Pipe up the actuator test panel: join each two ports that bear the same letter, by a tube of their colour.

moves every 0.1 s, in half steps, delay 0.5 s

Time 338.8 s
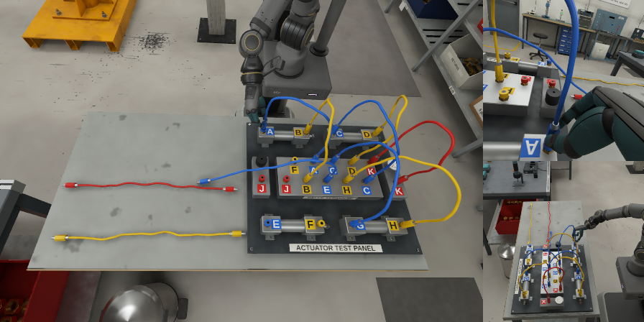C563 R525638356545586476455499411007t515526605i513552606m506538553e555566448

Rm500500502
Rm500500502
hold
hold
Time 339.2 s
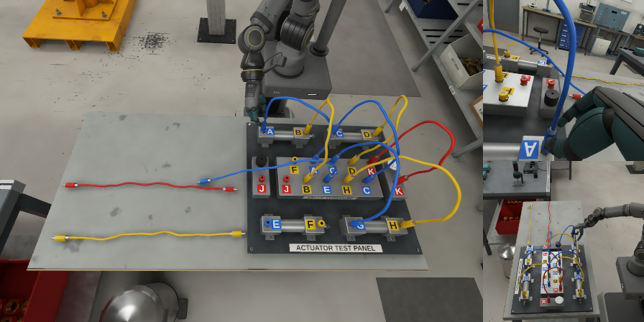C563 R525636355545587478455500411010t514523604i513556605m505537559e556565448

Rm500500501
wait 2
R502498496
R506496496t500502500i500498500
Rt499504500i500495500
hold
Rt500504500i501495500
Rt500504500i500495500
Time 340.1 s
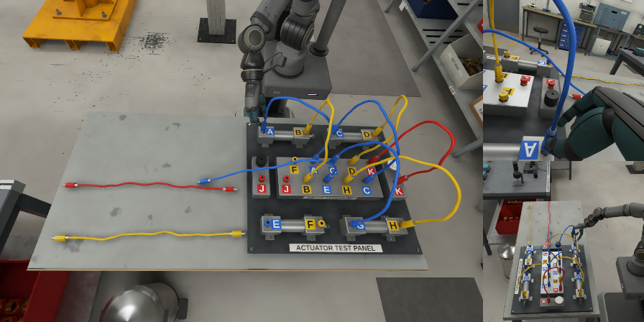C563 R525636355545587478455500411011t513523604i513556605m505537562e556565448

Ri500495500
Rt500504500i500495500
Rt500504500i500499500
Rt500503499i501494498
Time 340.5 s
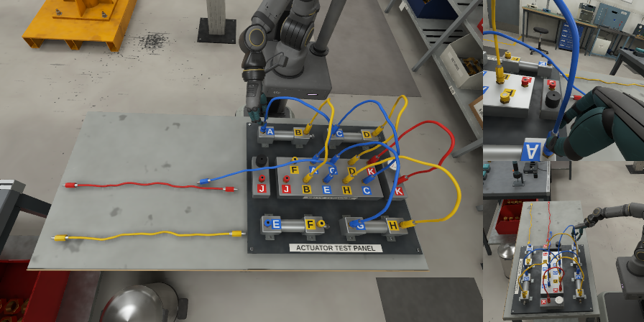C563 R526635355545587478455500411005t512526604i513551605m505537562e556565448

Rt502513495i503484494m500500498
R500500498t503521491i505476489m500500497
Rt503524489i505474487
Rm500500497
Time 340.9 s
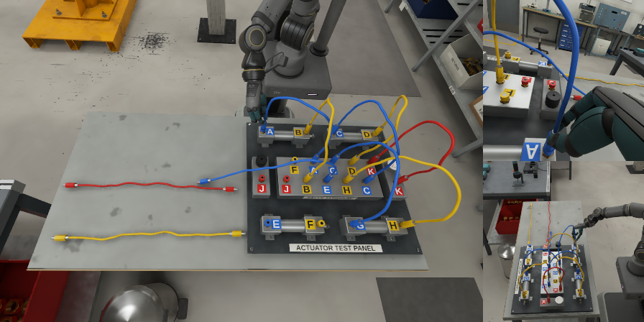C563 R526635355545587478455500411000t513530604i513548606m505537562e556565448

R500504498
R500508498m500500497
R500512498t502517493i504482492
R502516498500500500500t502519492i504480490m500500497
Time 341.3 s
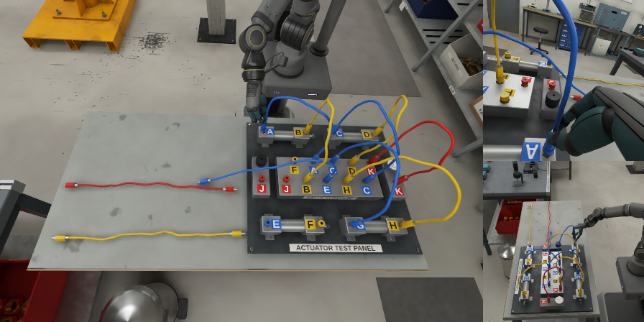C563 R526635355545587478455500411000t513531604i514546606m505537560e556565448

R502518498t502521491i504477489
R502520498t502524489i505475487m500500498
Rm500500498
hold
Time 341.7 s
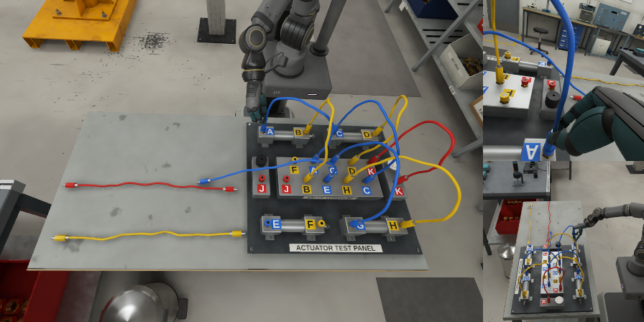C563 R526635355545587477455500411000t513531604i514545606m505537557e556565448

Rm500501498
hold
hold
R504518500
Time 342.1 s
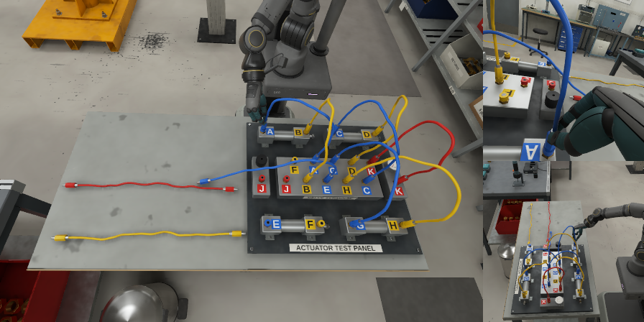C563 R525636355545586477455499411000t514531604i514545606m505537554e556565448

R504520500
R504514500
R504504498
R502494498
R502488498
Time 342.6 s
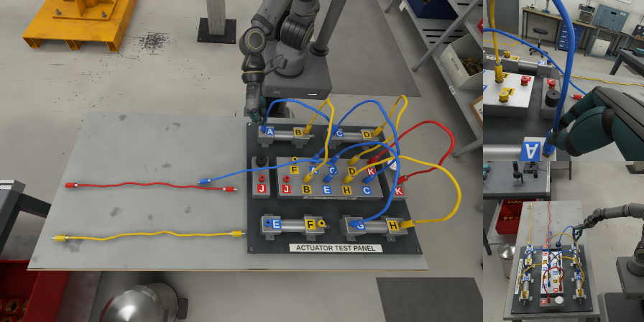C563 R525637355545586477455499411000t513531604i514545606m505538552e555566448

R502488500
Rt502521491i504478489
Rt502519493i504481491
Rt502521492i504478490
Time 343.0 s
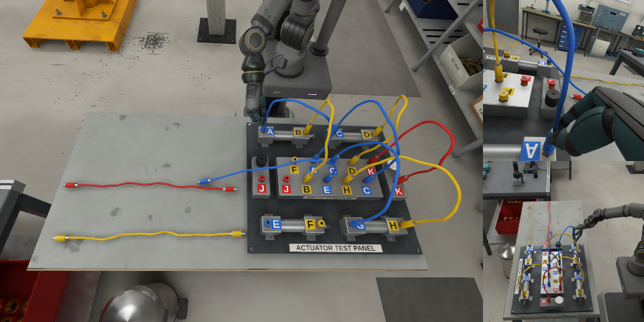C563 R526637355545587477455500411000t513531604i514545606m505538552e556566448

Rt503523490i505476488
R500500500t503524489i505474487
Rt503525489
hold
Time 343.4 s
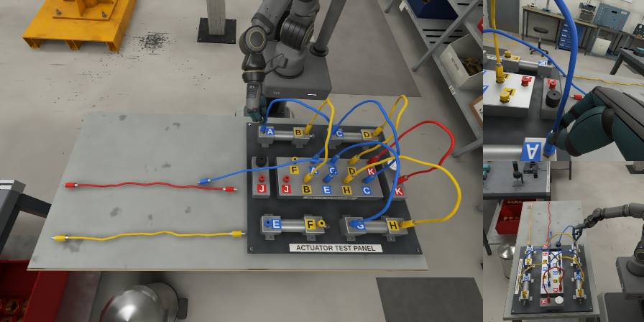C563 R526636355545587478455500411000t513531604i514545606m505538552e556566448

hold
hold
Rt502520491i504480490m500500502
Rt501506497i501495497m500497504
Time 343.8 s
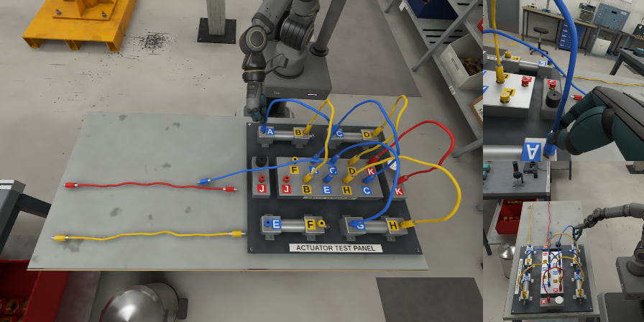C563 R526636355544587477455500411000t513531605i514545606m505538552e556565448

Rt500494499i499508499m500499508
Rt500491500i499511499m500500505
Rt500490500i499511499m500500503
Rt500494500i500506500m500500502
Rt500498500
R498498500i500499501m500500502
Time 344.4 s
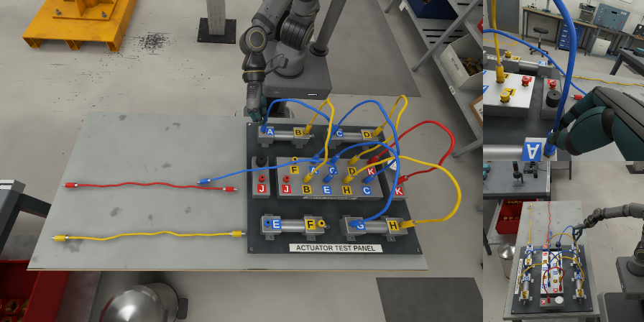C563 R526636355545587478455500411000t512530604i513548605m505536557e556565448

R490480504m500500502
R478456509
R463440515
R455440520500502502500
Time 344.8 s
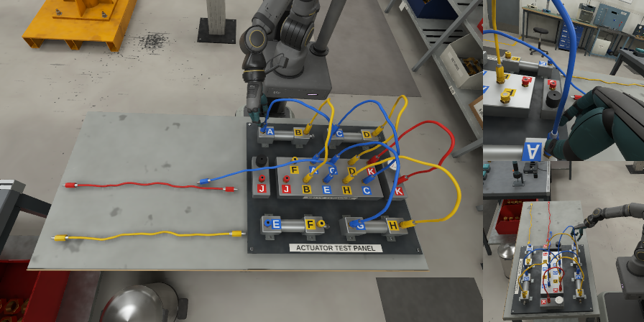C563 R526636355545587477455500411013t513521604i513558605m505536561e556565448

R474466511
R504498498500500500500
R520514489
hold
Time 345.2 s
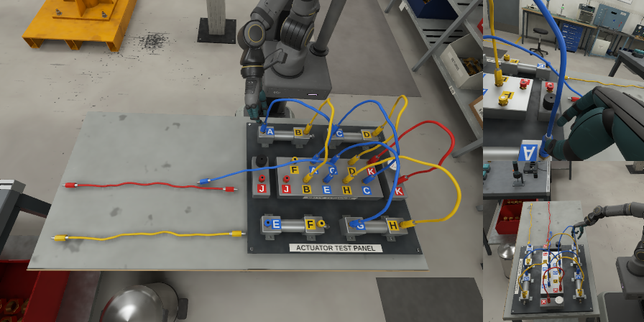C563 R523630356545587477455500411012t513521604i513557606m506536562e557565450

hold
hold
hold
B502496500
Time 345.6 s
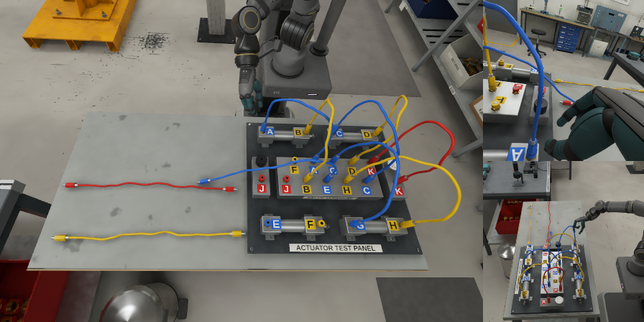C563 R521627357544587477455500411012t513521604i513557606m506536562e557565451

B505487500
B509476500
B514466500
B518457500
B521450500
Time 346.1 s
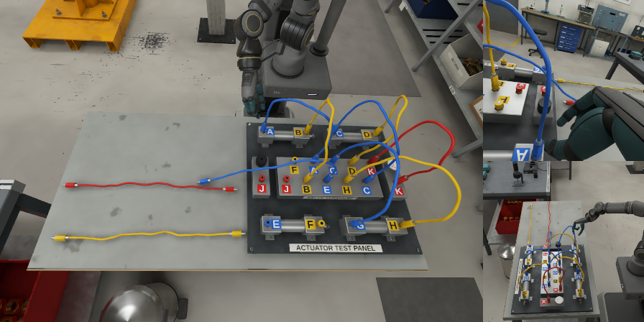C563 R522627357544587477455500411012t513521604i513557606m506536562e556565450

B523444500
B525439500
B526437500
B526437501
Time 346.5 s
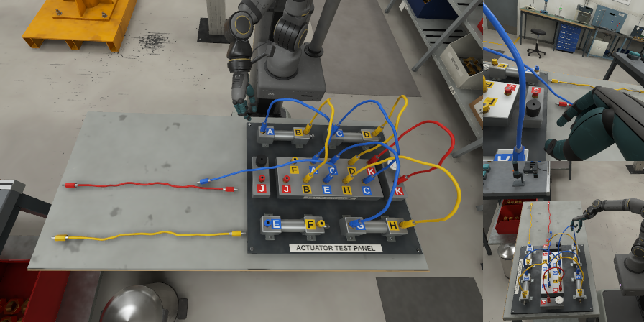C563 R511627353544587477455500411012t513521604i513557606m506536562e543565445

B525439501
B523442500
R500500500 B521447500
B518455500
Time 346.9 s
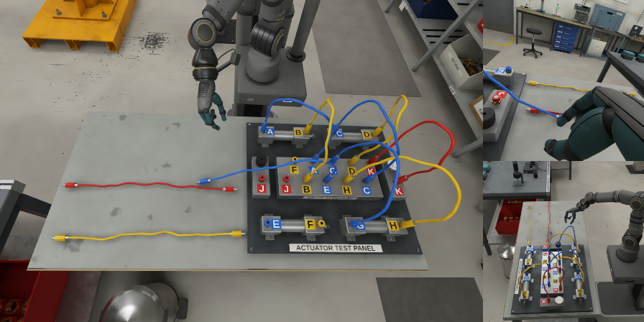C563 R487627343544587477455500411012t513521604i513557606m506536562e518565435

B515464500
B511473500
B507484500
hold
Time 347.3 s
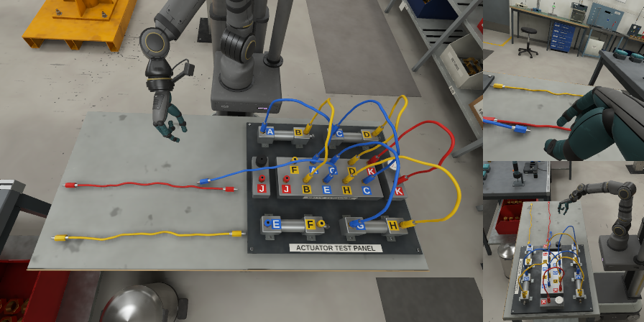C563 R461628333544587477455500411012t513521604i513557606m506536562e493565426

hold
hold
hold
hold
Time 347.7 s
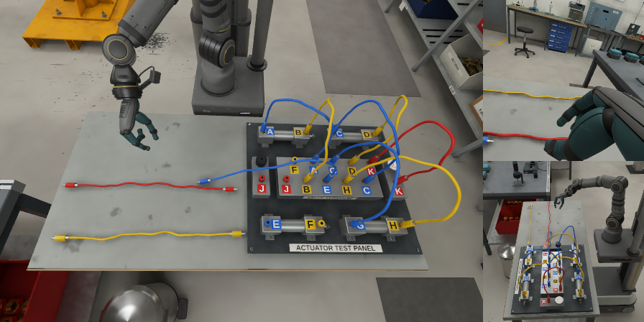C563 R447628327545587477455500411012t513521604i513557606m506536562e481565421

hold
R511504482500494496500
R525512463498488492500
R544520436498480488500
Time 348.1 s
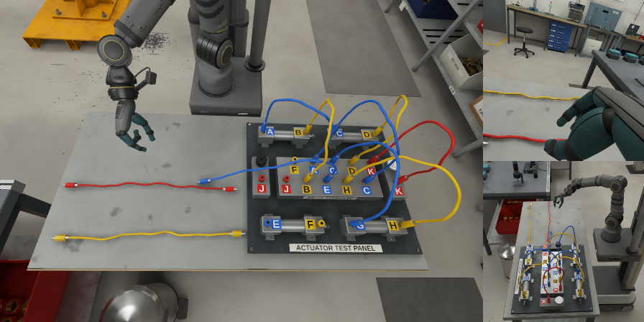C563 R447627327544587477455500411012t513521604i513557606m506536562e481565421

R559526420495478484500
R573532405495474482500
R582536397495474482500
R584540393495474482500
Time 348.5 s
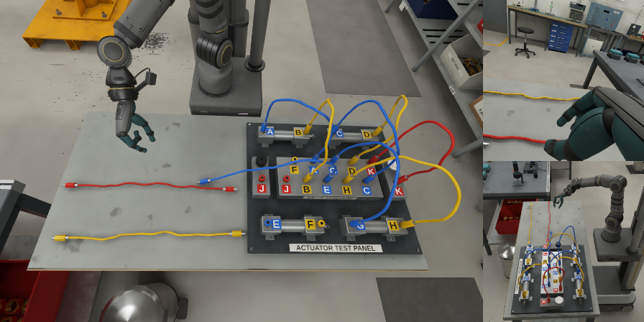C563 R448628325547586478458500409012t513521604i513557606m506536562e480565419

R588542393495474482500
R590544395495474480500
R592544399495476478500
R593548405495478478500
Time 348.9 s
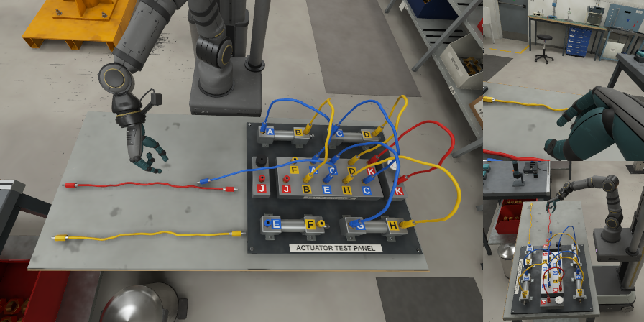C563 R460633310558580485472502404012t513521604i513557606m506536562e474569406

R591550413495480480500
R585548427495482482500
R576546443495484484500
R563540464498490488500
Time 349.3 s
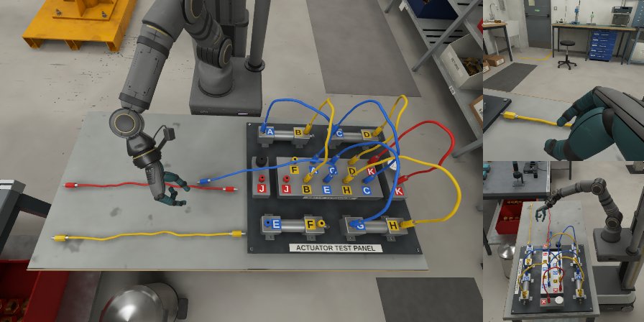C563 R477641291568573493488502401012t513521604i513557606m506536562e469578389

R549534480498494492500
R532522493
hold
hold
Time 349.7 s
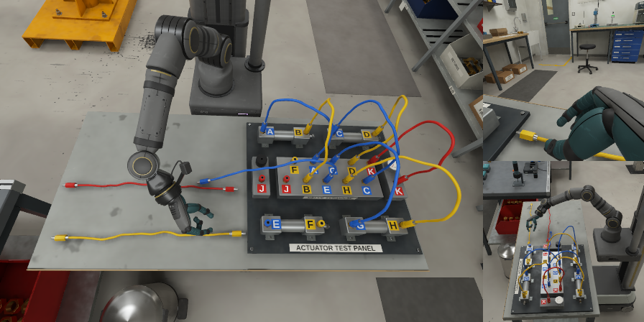C563 R492649278576564501500501400012t513521604i513557606m506536562e468591375

hold
hold
hold
hold
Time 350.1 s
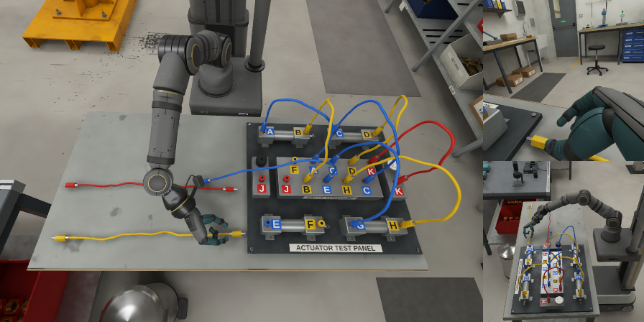C563 R499654276579562502503500400012t513521604i513557606m506536562e469596372

R500498502
hold
hold
R498498500
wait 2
R508510500506500500500
R518522499512500500500
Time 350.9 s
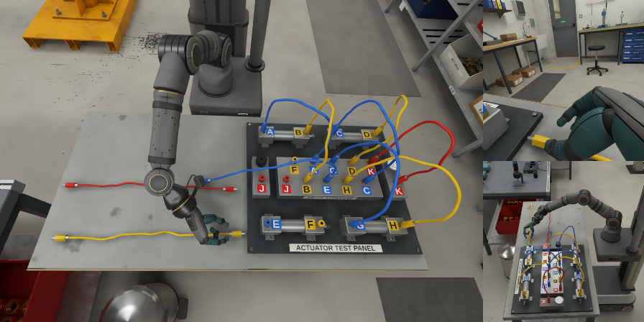C563 R499654276579562502503500400012t513521604i513557606m506536562e469595372

R530534499518500499500
R534538499518500499500
R530532499514500499500
R522522499
R510510500
R506506502
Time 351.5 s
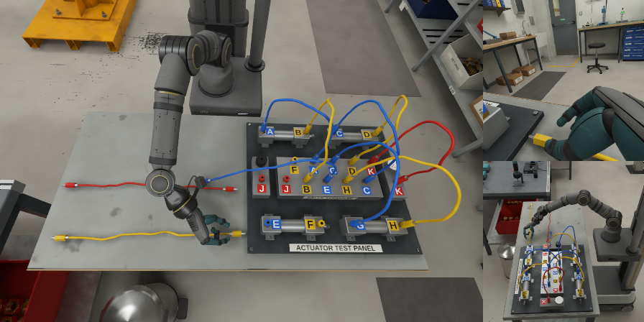C563 R501656276579562505503504400012t513521604i513557606m506536562e470597371

R504506502i499502500
Rt500502500i499498500
Rt500504500i500496500
hold
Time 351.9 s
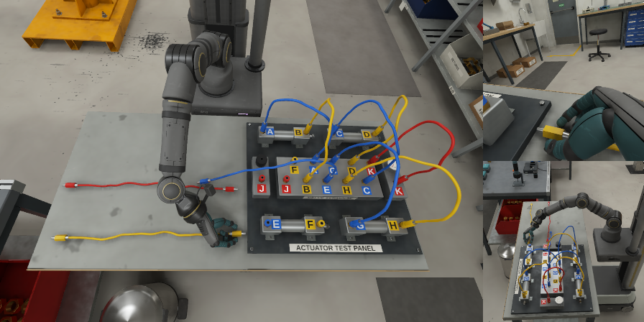C563 R506661276579561509503512401012t513521604i513555605m506536562e472599369

Rt500504500i500496500
Rt500503500i500496500
Rt500499500i499499500
Rt501509497i501490496m500500499
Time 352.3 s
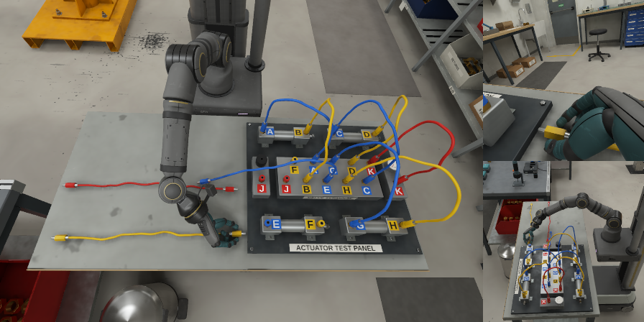C563 R506661276579561509503511401010t513522604i513554605m506536562e472599369

Rt502520492i503481491m500500497
R500502502t503527489i505476488
R500494502i504478489m500500497
R500482500i504478489m500500497
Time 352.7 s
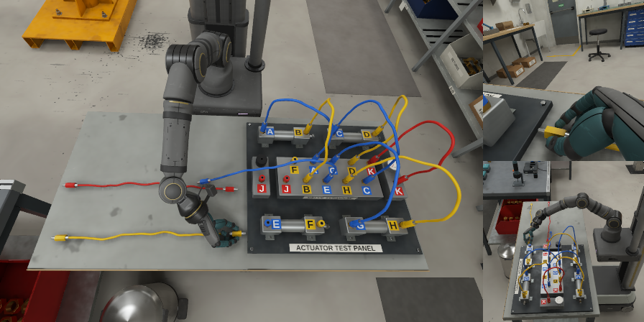C563 R506661276579561509503511401006t513525604i514551606m506536562e472599369

R500456500t503523491i504481491
R498430500t503515494i502488495m500500497
R498426500t503511496i501492497
R498436500m500500497
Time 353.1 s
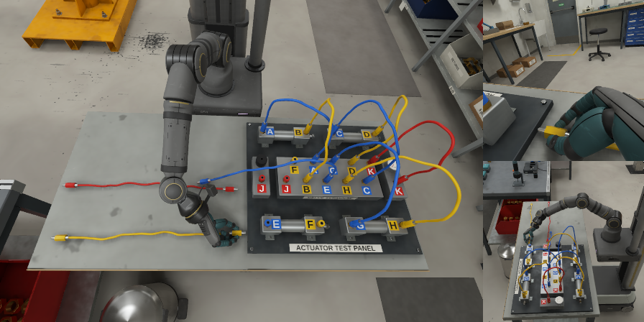C563 R506661276579561510503512401003t513527604i514548604m506536559e473599369

R500460500
Rm500500498
hold
hold
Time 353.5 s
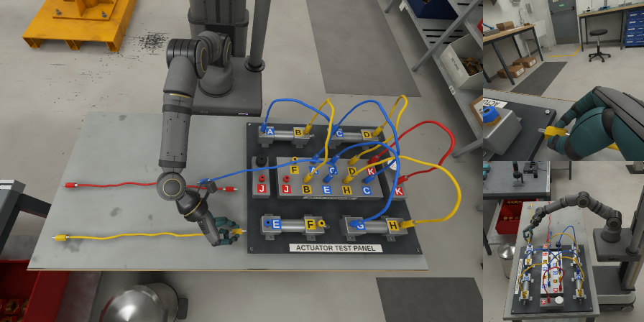C563 R506651276579561510503512401003t512527604i513548604m506537556e474595371

Rm500501499
R498496502500498502500
R494484510498490506500
R491472524496480512500
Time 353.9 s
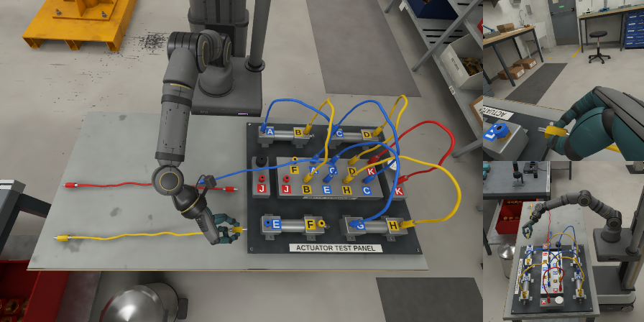C563 R506646276579561510503512401003t512527604i513549604m506537554e474594372

R484466549493468518500
R477466573489456524500
R471466591485448527500t502512496i502489496
R472466603483444529500t503515495i503486495
R476468609481444529500t503517494i503484494
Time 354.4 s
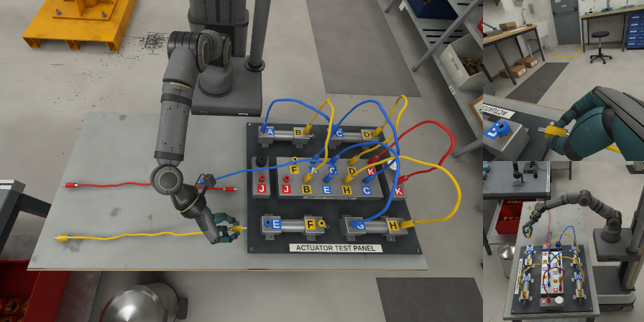C563 R506644278576563513508511401004t512527603i513549604m506538553e474593373

R484470611477442527500t504520493i503481492
R492472610475442525500t504522491i503479490
R502472608473440523500t504525489i504477488
R514472604471440521500
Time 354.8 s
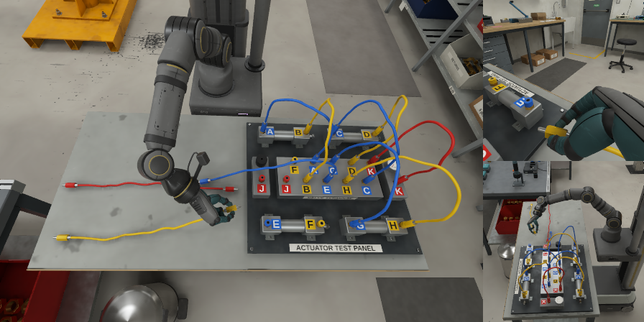C563 R501639292560576526534506406003t512527603i514549604m506538553e473585379

R526474597467442519500t504526488i505476488
R539476591465442517500
R547478582463442515500
R559482574460442513500
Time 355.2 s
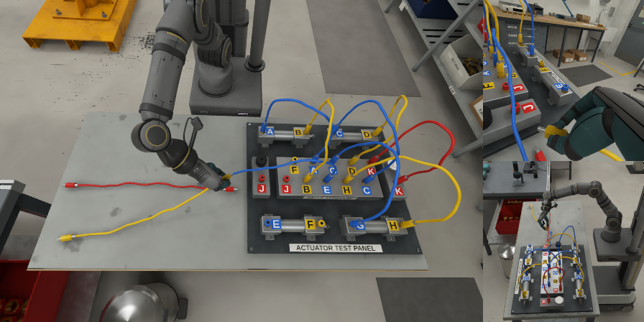C563 R498634312537588530563500422003t512527604i513548604m506538553e475575391

R566484562460444511500
R576488549458446510500
R581490537456448508500t504523491i504479490
R587494523454450504500t503515495i503486494
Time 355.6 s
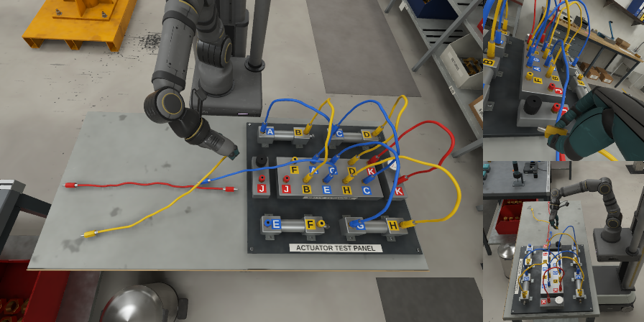C563 R503630328517597520586495449002t512528603i513548605m506538553e479569404

R590498509454452502500t503511497i502490497
R592502495454454498500
R592506485454454496500t502512496
R591512477452456494500t501514495i501487495
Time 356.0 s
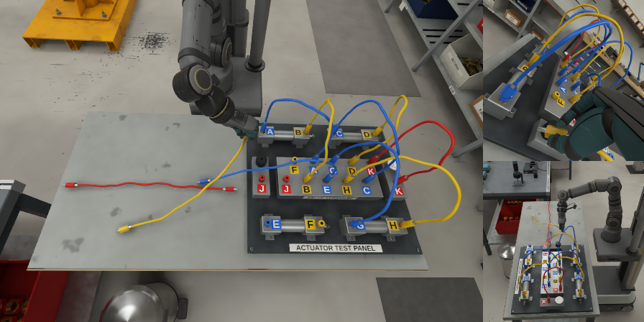C563 R516628337508600498598492482003t512528604i513548605m506538553e484566415

R587516473454456492500t501516494i502485493
R575524471458460490500t502519493i503482492
R561530474464466489500t502521492i503480491
R539540481474476489500t502524490i504478489
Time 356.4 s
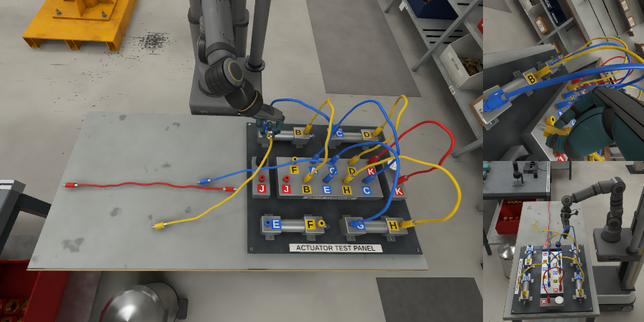C563 R532628336512595473599492514004t514527604i514549605m506538553e486566416

R522544489484484493500t503526488i505476488
R506534496492492496500t502523490i504478489
R500518498496496498500t501515494i502485494
Rt501511496i502489496
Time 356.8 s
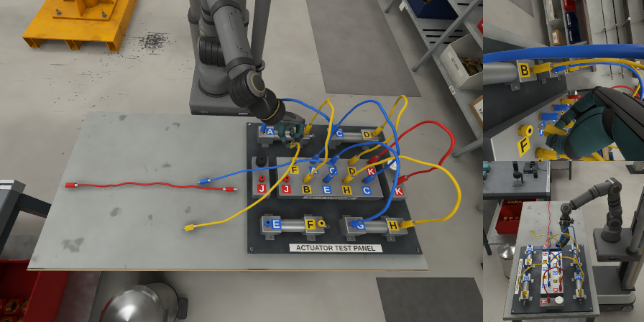C563 R547632331526585454591493540003t514527604i513548605m506538553e487567409

Rt500511496
hold
hold
hold
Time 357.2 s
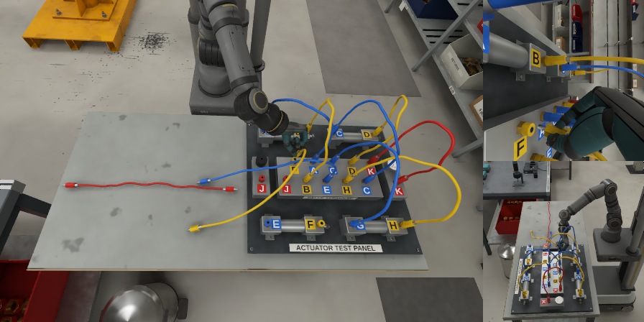C563 R550638329533580450588494547003t514528604i513549605m506538553e486568405

hold
R498498500490500502500
R500498502478500507500
R500498504470500509500
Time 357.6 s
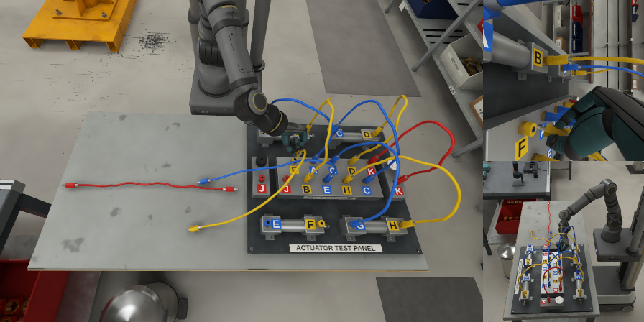C563 R550638329533580449588494547004t513527604i514549605m506538553e486568404

R502500504470500509500
R500504502
R500506500490500502500
hold
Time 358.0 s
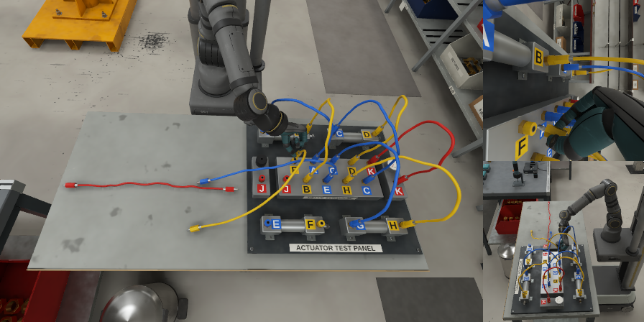C563 R550638329532577445588497547004t513527604i514549605m506538553e486568406

hold
hold
hold
R498504500500500496500
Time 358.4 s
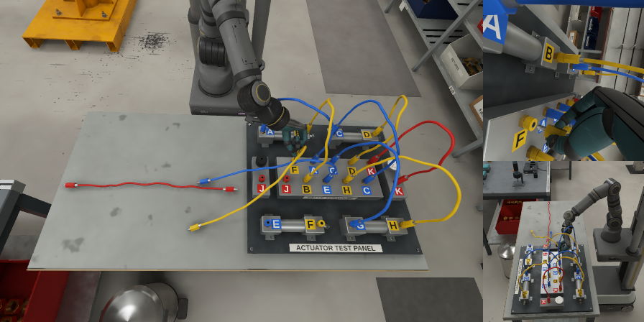C563 R550638329529571435588507547004t513527604i514549605m506538553e487567410

R498506500500500492500
R498508500500500492500
hold
R498504500
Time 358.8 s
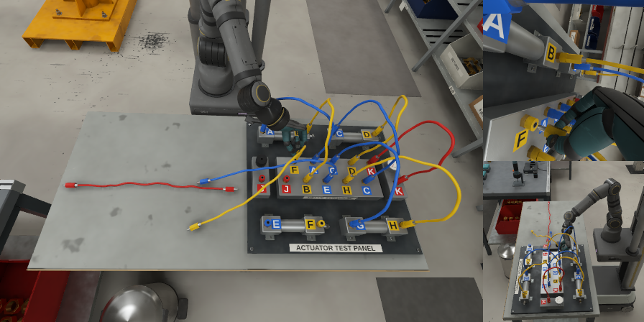C563 R550639329529570435588508547004t513527604i514549605m506538553e487567410

R498506500
R498510500
R500512500
hold
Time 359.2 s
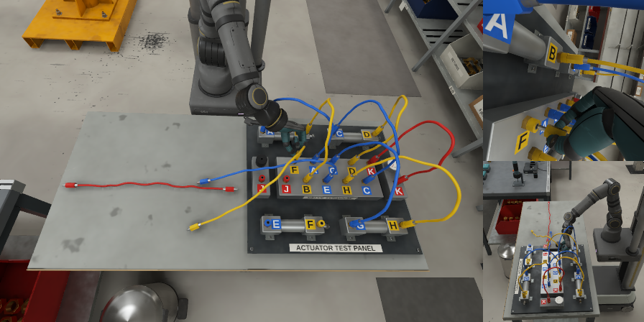C563 R550640330531569435588504547004t513527604i514549605m506538553e487567409

Rt501515496i502486495
R498504498t502517494i503484493
Rt503520493i503481492
Rt504522491i504478490
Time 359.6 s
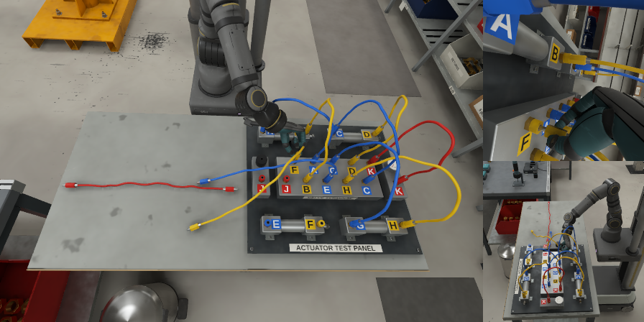C563 R550641330532569435588504547003t512527604i513549605m506538553e487567409

Rt505524490i503476488
Rt505525489i502475487
hold
hold
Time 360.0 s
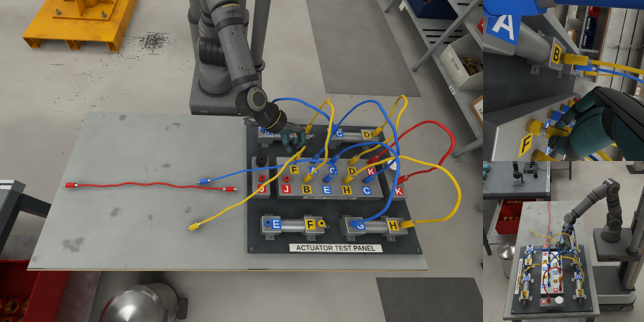C563 R550641330532569435588504547002t511528604i515549605m506538553e487567408

hold
hold
hold
hold
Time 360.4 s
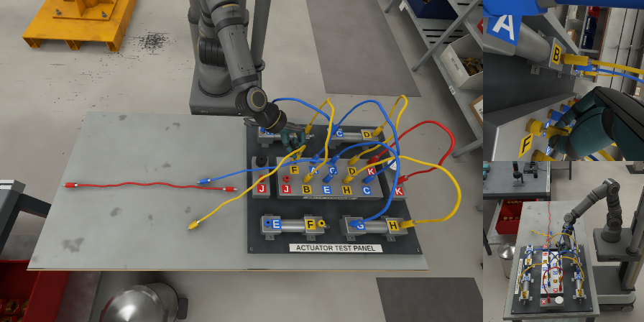C563 R550642330532569435588504547002t511528604i513548605m506538553e487567408

R496506494
R492510492t507525488
R492514492
R492518494
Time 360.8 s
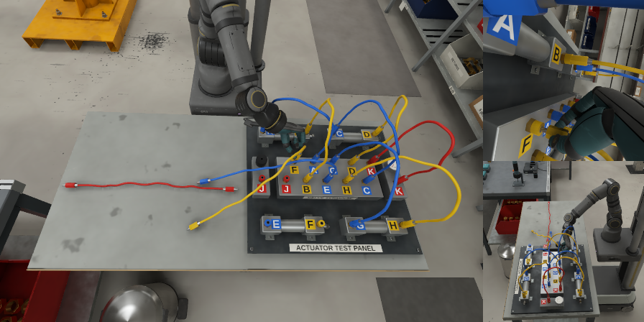C563 R550642330532569435588504547002t511528604i513548605m506538553e487567408

R494518494
hold
hold
hold
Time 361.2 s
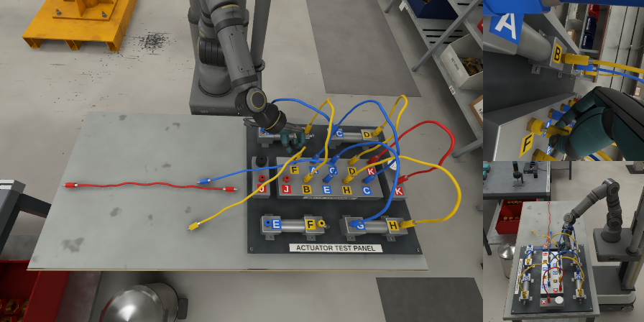C563 R550642329532569435588504547002t511529604i513549605m506538553e486567408

hold
hold
hold
hold
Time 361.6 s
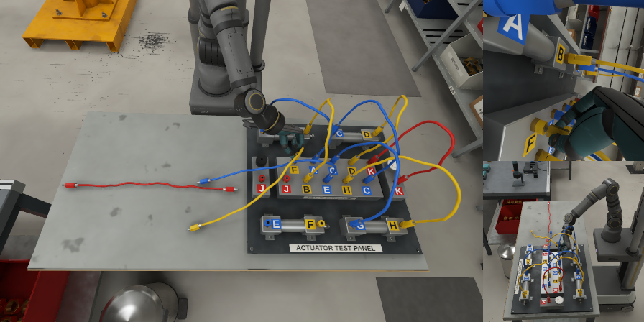C563 R550643329532569435588504547002t512529603i513549605m506538553e486567407

R496506496t505518493i504480491
R496500496t501506498i501493498
R496494498504500502500t500499500i500501500
R496488498508500502500t500499500i500501500
